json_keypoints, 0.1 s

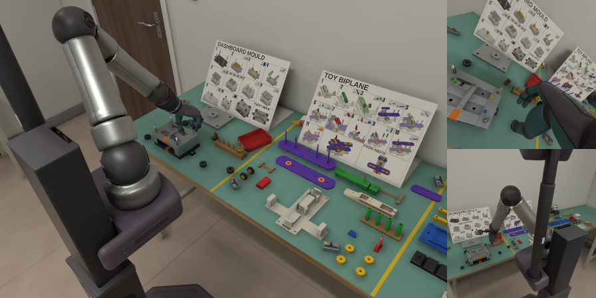R 439 228 145, -6 1 -100, 98 -16 -6, 35, tips 15 22 124, 24 72 125, 6 72 125, -10 40 66, -21 39 59. Base. Camera -234 -682 941, 53 57 -63, 69 -72 -8
{"arm": {"points": [446.2, 226.2, 264.6, 412.5, 232.2, 146.3, 466.5, 223.2, 143.2], "thumb": [15.2, 22.0, 124.5], "index": [24.0, 71.5, 125.4], "middle": [6.2, 72.2, 125.4], "ring": [-9.7, 40.0, 66.2], "little": [-21.0, 38.8, 59.1]}, "base": [0.0, 0.0, 0.000]}

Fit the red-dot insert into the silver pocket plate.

{"arm": {"points": [436.8, 148.0, 264.2, 407.8, 156.2, 144.8, 460.8, 141.9, 143.6], "thumb": [15.3, 22.0, 124.5], "index": [24.2, 72.3, 126.0], "middle": [6.2, 72.6, 125.7], "ring": [-9.7, 40.1, 66.0], "little": [-20.7, 38.8, 59.1]}, "base": [0.0, -0.1, 0.000]}
